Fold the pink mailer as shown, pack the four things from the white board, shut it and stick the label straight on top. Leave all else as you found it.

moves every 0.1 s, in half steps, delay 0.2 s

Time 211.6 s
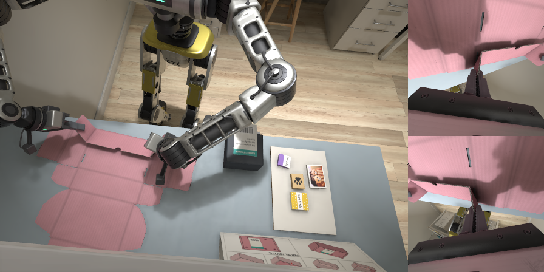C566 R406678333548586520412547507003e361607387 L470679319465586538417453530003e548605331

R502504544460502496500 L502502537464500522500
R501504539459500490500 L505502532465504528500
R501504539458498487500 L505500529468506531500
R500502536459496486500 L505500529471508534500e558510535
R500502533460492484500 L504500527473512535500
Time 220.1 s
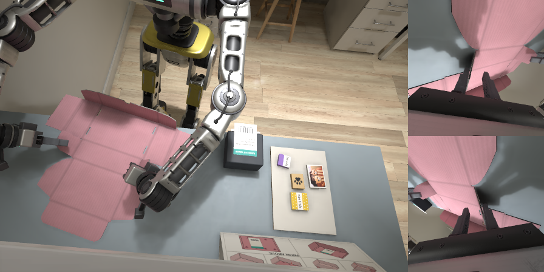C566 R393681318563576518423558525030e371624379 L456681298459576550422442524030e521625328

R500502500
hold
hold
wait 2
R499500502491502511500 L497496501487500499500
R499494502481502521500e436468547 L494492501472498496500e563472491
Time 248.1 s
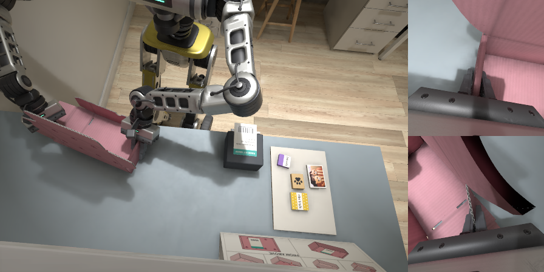C566 R390688324533584457422499437002e348621412 L453687311482582446408506539017e528616327

L503506492494498498507
L503492492
L500484493494496501508e496488500
L491484499499498509500
L485492505502500511480
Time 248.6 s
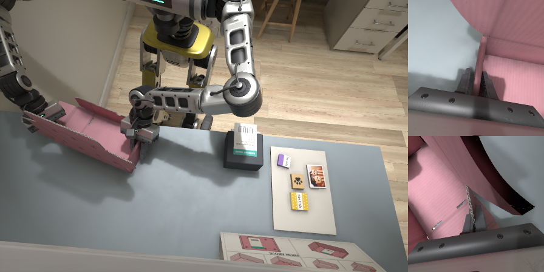C566 R390688324534584458422499437002e348621412 L453685310483581445408507538033e528614327

L497498501501500503500
L509500497497500491481
L508500495495500490500
L506502494
L506504494
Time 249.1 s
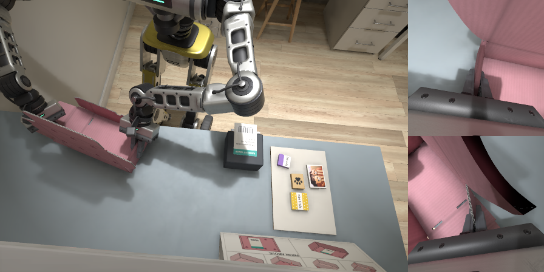C566 R390688324534584458422500437002e348621413 L452683310481581444408504538009e529613327

hold
hold
L505514496497498491508
L505526496
L504534498497498493508
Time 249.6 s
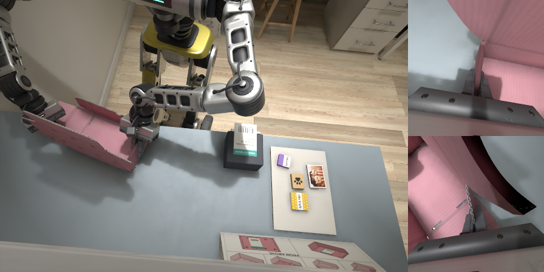C566 R390688324534584458422500437002e348621412 L453683310480581444408504538009e529614327

L504542498
L506546499502498494508
L506548499
L504546498
L504542498
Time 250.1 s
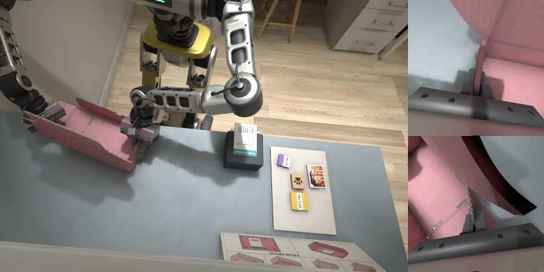C566 R390688324533584458422499437002e348621412 L453686310482581444407505538012e529616327

hold
L502540497496500495510
L502540497495500497506
hold
hold
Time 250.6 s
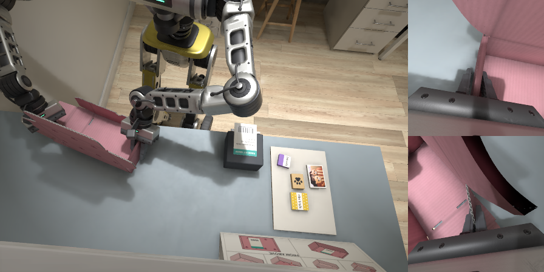C566 R390688324533584458422499437002e348621412 L453687310483582446408506538021e528616327

hold
hold
hold
L500516496496498507500e504504500
L498498496499498513490
L498496496497498512500
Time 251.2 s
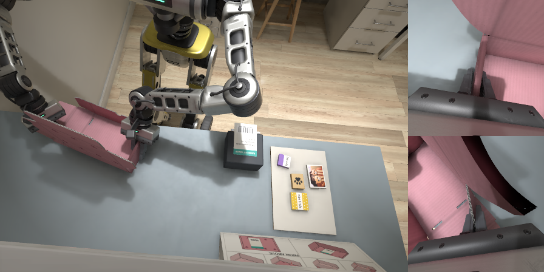C566 R390688324533584458422499437002e348621412 L453687310483582446408506538017e528616327

L499498494
hold
L498500496493502503500
L498500496493502503497
R502514504503500499518 L498500496493502503505
R503506507503506499500
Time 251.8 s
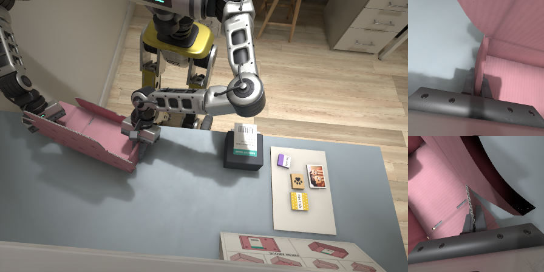C566 R390688324534584458422499437002e348620412 L453686310479583448407500537009e531615327

R501494513503510499500
R493468522503508499500
R480440530500504500504 L500502500
R475432539500500500500
R475438546502496501540
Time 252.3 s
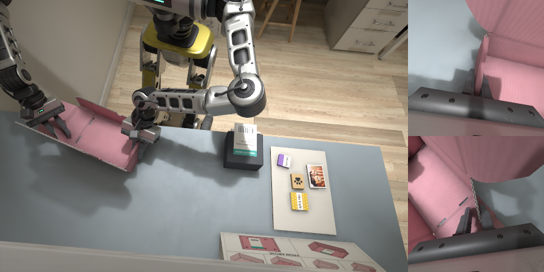C566 R388682329531585457419500442024e346617418 L453685310478581446407500538009e531615327

R476452570503486502540
R480470597503474502540
R499504602501468498540
R516532586498470496523
R515530550498480496500
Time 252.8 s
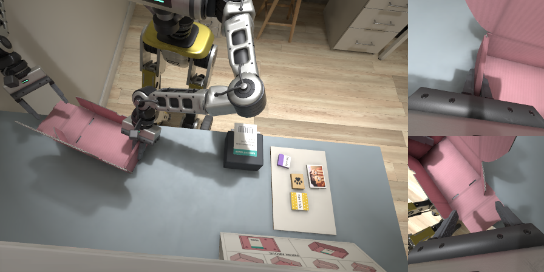C566 R383671349536586463429500430104e344613438 L453685310478581446407500538009e531615327

hold
hold
R500502500
R503508499502502501500
R519538493506514506500
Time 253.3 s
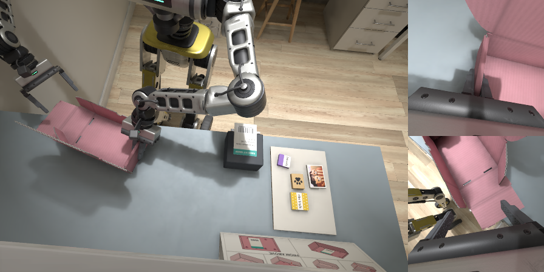C566 R385675356541585466436500424108e345613443 L453686310478581446407500538009e531615327

R534566484509522508500e497510450
R527556470507520507500
R504528453
R490514446502504501500
R485506443
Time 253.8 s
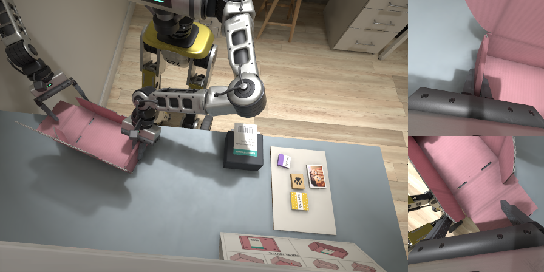C566 R390686349532588465426500433108e344616431 L453686310478581446407500538009e531615327

R489502447500494500500
R496500455499484502500
R505500467497476501500
R512500482498470499500
R515500488500468500500
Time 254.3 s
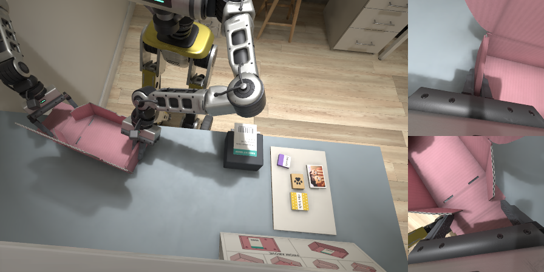C566 R388687338534589468432500427108e346618421 L453686310479581446407500537009e531615327

R516500489500466500500
R518500490500468500500
R519500496500472500500
R525500509500482500500
R532502521500490500460
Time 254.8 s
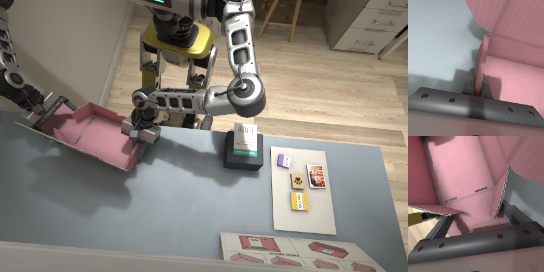C566 R392687335542588480456500410108e348620413 L453686310478581446407500537009e531615327

R536502511500496500460e500492496
R538502496500500500460
R541498484500500500482
R547500483
R549500479
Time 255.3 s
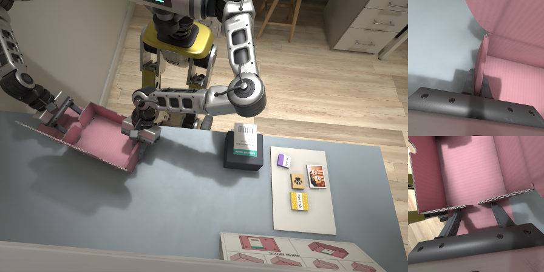C566 R402687336543589483463500407063e349619408 L453686310478581446407500537009e531615327

R547500478500502500540
R538500482501502503540
R526502489501500506540
R513500494
hold
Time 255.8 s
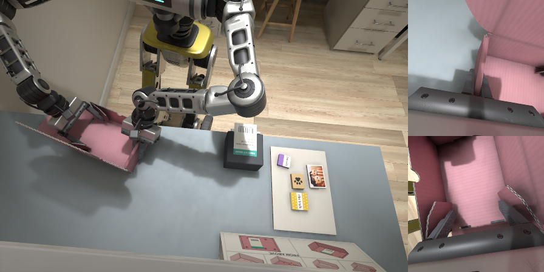C566 R413687331541590483462500407108e353620400 L453686310478581446407500537009e531615327

hold
hold
R513500494507500514490
R526496489512500529490
R529486488515500536490e548464426
R520472491515500536500e548454433
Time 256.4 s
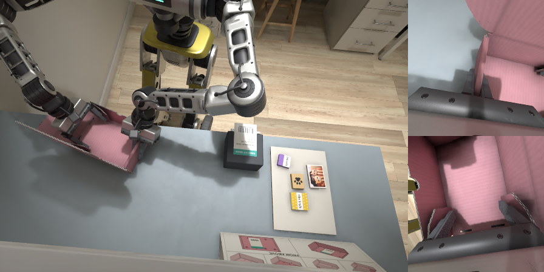C566 R416687330531594488463500407098e357618393 L453686310478581446407500538009e531615327

R509450494513500535500
R497432501512500529490
R475424510509500523500
R452432519507500514528
R427462529503500507500
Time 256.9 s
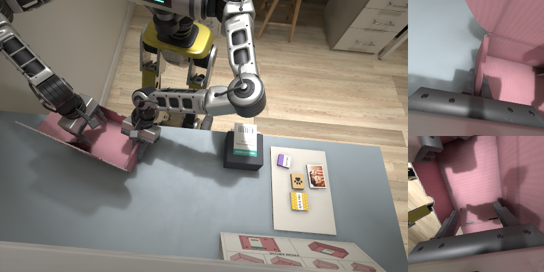C566 R417673330503600499462500407079e366605382 L453685310478581446407500538009e531615327

R416494534501500503519
R439522525e468504541
R474534511 L500504500499500502510
R496524502 L500504500500498500508
R500510500
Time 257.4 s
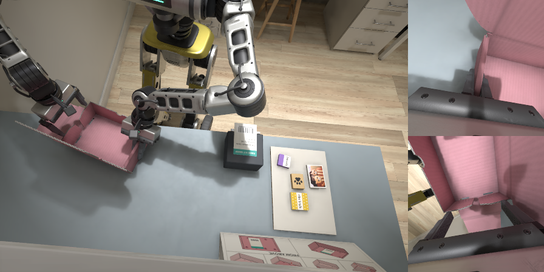C566 R401671336500600500462500407110e358603392 L452686310478581446407500538009e531616327

hold
R500502500500500500470 L501504498497500501504
R500506500 L503500499497500498500
R500510500501500498460 L503496499495500492503
R500514500501500498470 L503494499495500490500
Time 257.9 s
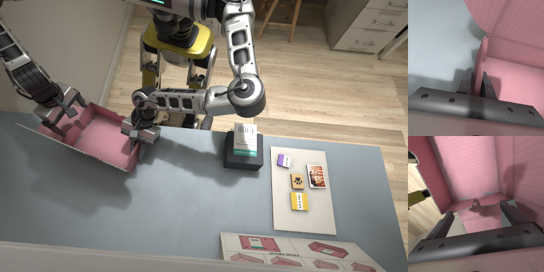C566 R401673336500600500462499407080e358604392 L453685310478581446407500537021e531616327

R499516502 L501490498495500492509
R501514503 L493490500501500503500
L485494505505500510479
L496498502502498501500e496492500
L509500497497500491467
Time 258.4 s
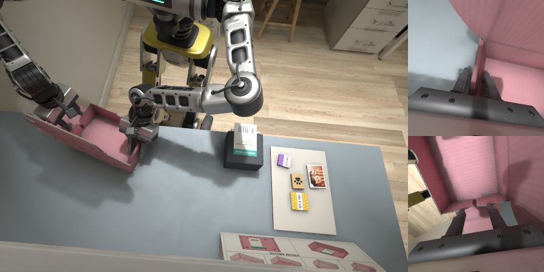C566 R401673336500600499462499407049e358605392 L451683310479581445407502538033e529615327

L508500495495500490500
L509506494
hold
L509506494
hold
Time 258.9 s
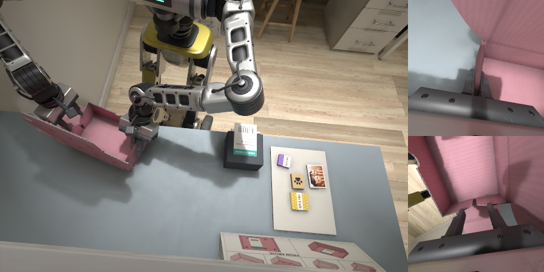C566 R401673336500600499462499407049e358605392 L452683311480581445408504539008e529613327

hold
L507516493497496491508
L504528493
L503534495497496491508
L503542495499498494508
L505546496500498493508
L504544498
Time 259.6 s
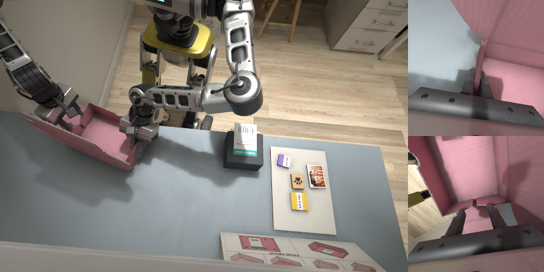C566 R401673336500600499462499407049e358605392 L452684310481580443407505538011e528614327

L504540498499500494508
hold
hold
L503534495495498497510
L503536495495498497505
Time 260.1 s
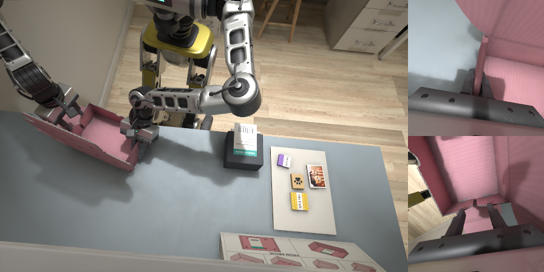C566 R401673336501600499462499407049e358605392 L452687310483582445408506538012e528616327

hold
hold
hold
L502534494493500500500
hold
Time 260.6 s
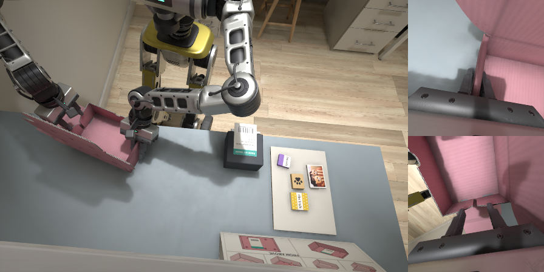C566 R401673336501600499462499407049e358605392 L453687311484583446408507538017e527616327

L502534494
hold
R496510502 L502530494
R493498503 L499514494495498508500
R487484506503504499508 L496498495497498515491
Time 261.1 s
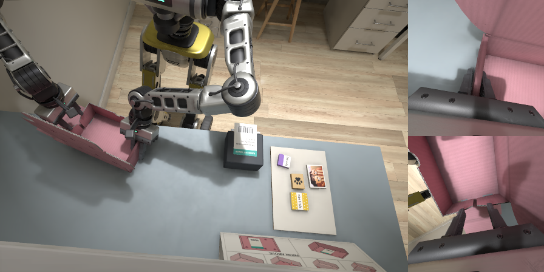C566 R401673336501600499462499407049e358605392 L453687311483583446408506538017e527616327

R472482510496522495500 L499496494497498512500
R455490518492542490509 Le504500500
R443502522490554486500
R443508518490560486507 L500502496
R452512507495564490500 L513502480497496501500
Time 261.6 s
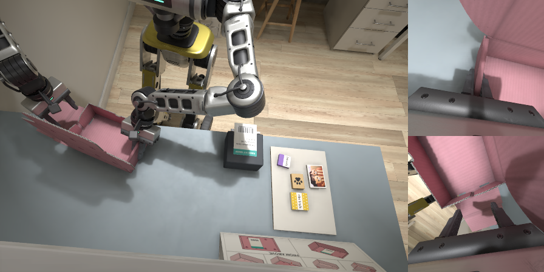C566 R392671340506600494439499421066e351605404 L452686310478582447407500537009e531616327

R464516496502568494505 L529504462497492501500
R475516484507568497500 L538504453497490501500
R484516477508566498506e509498475 L537504455497490501500e522494502
R490518472512568500500e516498460 L522502469497494501500
R493520467514572500506e520500454 L509502487
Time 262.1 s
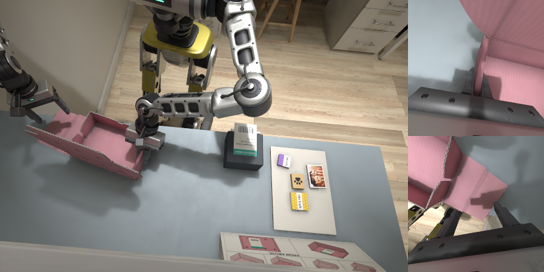C566 R383675338507599491404504471084e349607407 L459686302482582445405500531009e536615328

R494522465514574500500
R495518468512568500500
R498512482507542500500
R499504494502516501500
hold
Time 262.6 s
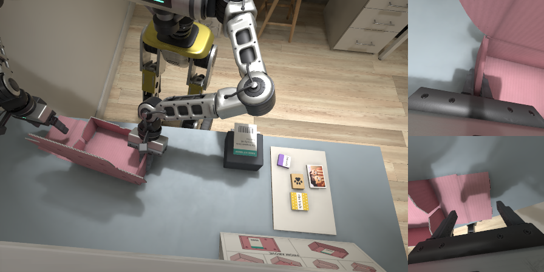C566 R381679330504600499404504529090e354608397 L460686300482581445405500530009e537614328

L501504498
R498506499
R500536500
R500566500
R500560500
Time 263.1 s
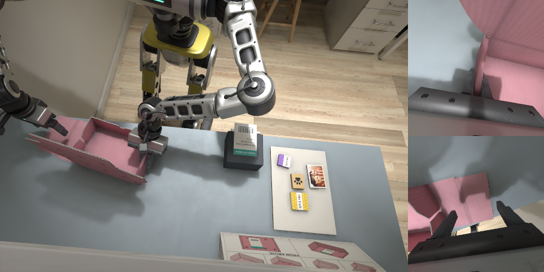C566 R381682330503600499405503530090e355610396 L460686300482581445405500530009e537614328

R503534499
R509512497
R513506494501500498500
R518506495e507496490
R518504495500500500500 L498502499497500501500
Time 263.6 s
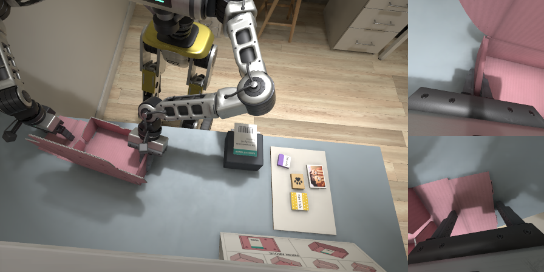C566 R382690330503600499405503531090e356613394 L460686300482582445405500530009e537614328

R515500495503498509500
R511496498507498519500
R510492499507500522500 L496502500
R510490499505500515500
R514482497501498498500
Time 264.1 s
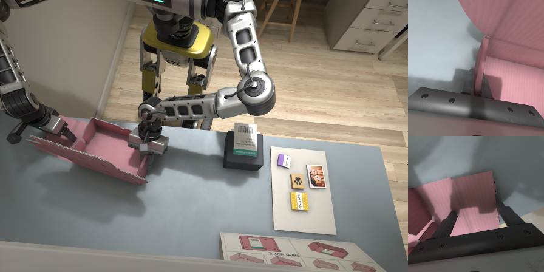C566 R384688329491600503405491531090e359611389 L461686300483582445404501530009e537614328

R518468495496498483500
R522458493492500476500
R527456491491500470500
R530456491488500466500
R535460490488500464500
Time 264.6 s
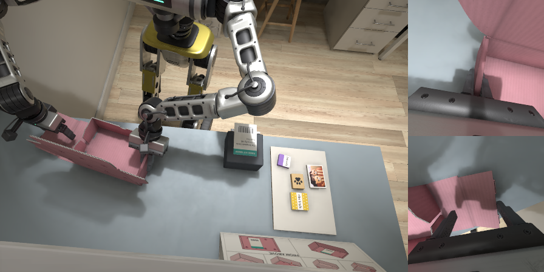C566 R387680328502600499405503531091e357609393 L461686300483581445404500530009e537614328

R539466487488498464500
R542472487489498462500e491506518
R545478486489500462500
R545486486488500464500
R544496488488498464500
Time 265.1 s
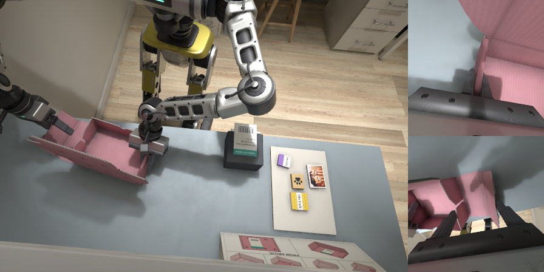C566 R395670326532594490410533529090e353609399 L461686300483581445404500529009e537614328

R535502490490498465500
R492506502495500475500
R447506516496500488500
R428498523497500493500
R424492525498500496500
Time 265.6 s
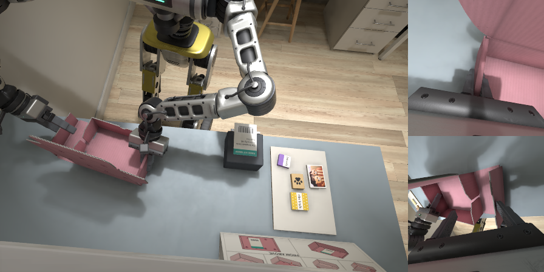C566 R395668326552584484420554526090e351615404 L460686300483581445405500530009e537614328

R424494525e487496535
R424500525499500497460e489496531
R429528521498500489460e494512524
R438558519493500481460
R459568512495500482460
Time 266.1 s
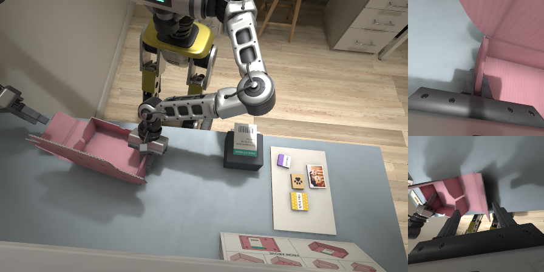C566 R376669332556581483423558525050e347616413 L460686300483581445405500530009e537614328

R482562505496500488467
R497558501497500491500
R500554500497500491500
R500534500
hold
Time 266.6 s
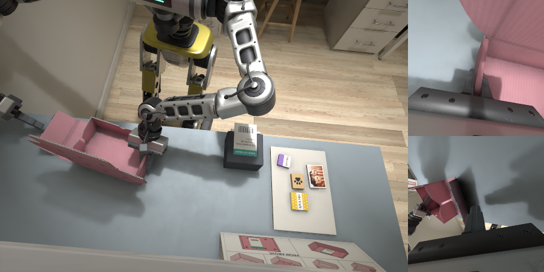C566 R370686334566572479431569522000e349625412 L460686300482581445405500530009e537614328

hold
hold
R524498492499500497500
R549494484499500494500
R557482482499500494500e500492496
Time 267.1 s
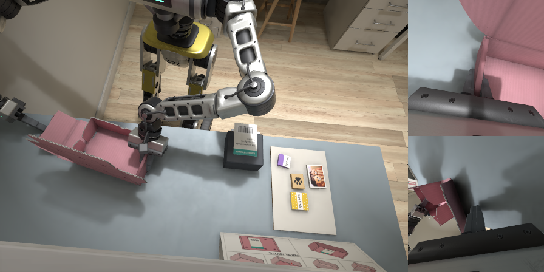C566 R372687333567572479432570521000e349626412 L460686300483581445405500530009e537614328

R551470483499500494510
R549462484497500493508
R549462484497500493518
R550464482497500493500
R552466482498500492536
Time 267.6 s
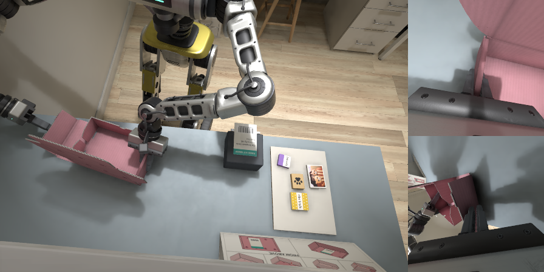C566 R386680329570567478436574520014e349624411 L460686300483581445405500530009e537614328

R557470482495500485500
R557472482493500478510
R557482482495500482500e507506485
R557488482497502493500
R552494482500506512500
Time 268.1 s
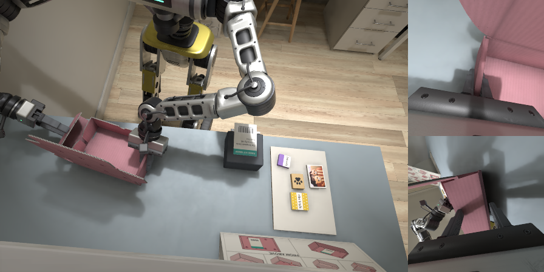C566 R400672324579557475446582517060e351625408 L460686300483581445405500530009e537614328

R541500484501510524495
R528504487499510531500
R518506490500510533493
R510506492500510533500
R507506493499508535496
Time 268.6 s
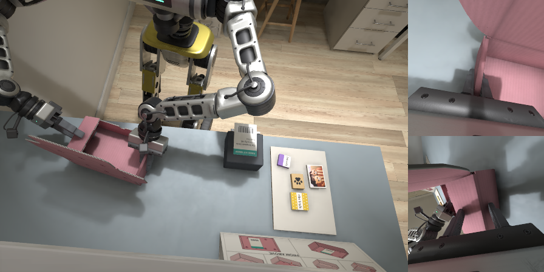C566 R410672320563571470431570522052e351618404 L460686300483581445405500530009e537614328

R503508495500508536500e510456473
R503510495500508536497e516458468
R500510496500506536500e517464470
R502510494499506535497e523466465
R499512494497506534500
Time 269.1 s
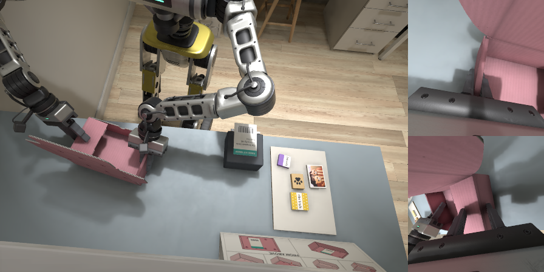C566 R411673319534587465414544527045e354608397 L460686300483581444404500529009e537614328

R500512496497504534496
R498518496496504536500
R499520494493504536496
R496524495490504534500
R494528494485504531496
